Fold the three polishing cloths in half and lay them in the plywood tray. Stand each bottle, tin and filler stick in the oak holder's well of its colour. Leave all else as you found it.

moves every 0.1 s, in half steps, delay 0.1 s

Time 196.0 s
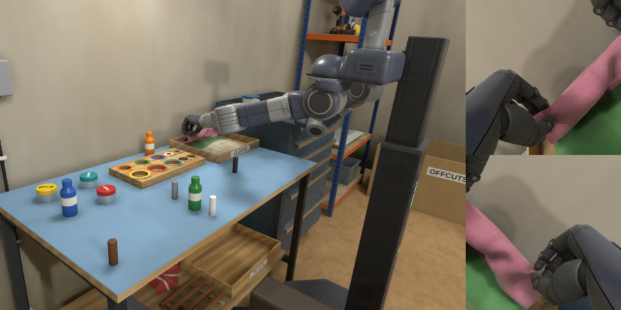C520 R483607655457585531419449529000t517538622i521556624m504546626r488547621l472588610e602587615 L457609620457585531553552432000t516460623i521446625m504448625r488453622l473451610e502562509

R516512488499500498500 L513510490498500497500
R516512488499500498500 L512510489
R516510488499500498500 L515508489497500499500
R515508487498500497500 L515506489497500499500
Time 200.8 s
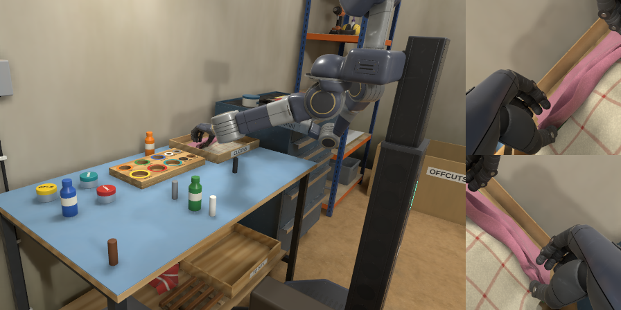C520 R499615643463589527416455531024t515527624i521566625m504566625r488567622l473569609e616598607 L471616609463589527556544430024t515473624i521433625m504433625r488433622l472431609e500566499

R515498489 L516498488e499502494
R512496489 L516500488
R514498488 L515500489
R515500489 L515498489
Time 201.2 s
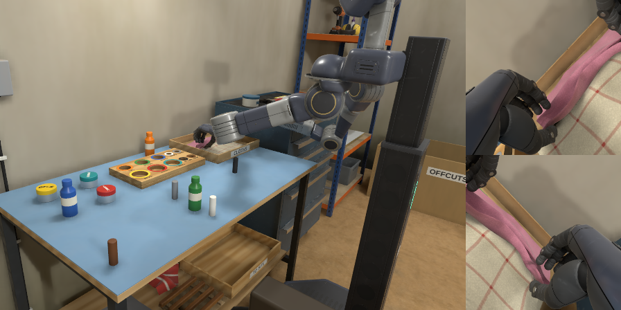C520 R502615641463589527416455531024t515527624i521566625m504566625r488567622l473569609e618600605 L475616607463589527556544430024t515473624i521433625m504433625r488433622l472431609e500567497

R515500489 L515498489
R515498489e510500501 L515498489
R515498489e510500501 L514498488
R513494490499500498500e506502499 L514494488
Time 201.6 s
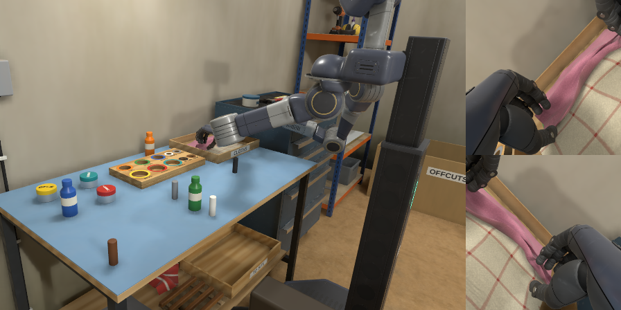C520 R505615639463589527416455531024t515527624i521566625m504566625r488567622l473569609e621601604 L477616605463589527556544430024t515473624i521433625m504433625r488433622l472431609e500568495

R512492489 L515492489499500498500
R511484491498500497500 L513486490498500497500
R511476491496500493500 L510476490496500493500
R511466491495500491500 L512466489493500492500e487470498
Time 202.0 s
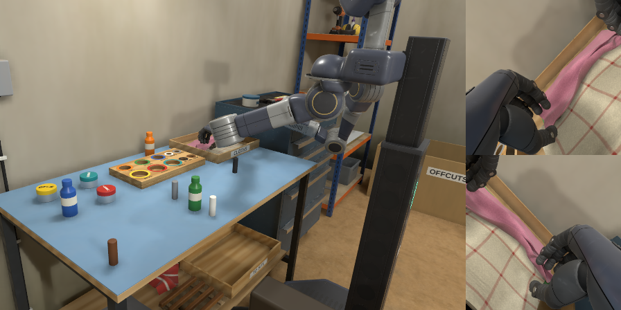C520 R507613637465590525415458532024t515527624i521566625m504566625r488567622l473569609e621601604 L480614603465590526557542430024t515473624i521433625m504433625r488433622l472431609e499566493

R511460487492500491500 L514460488493500492500e486464499
R511456487492500491500 L514456488492500491500e486462499
R511454487494500490500 L514452485491500489500e487464498
R514454488493500488500 L516452484493500488500e489464497
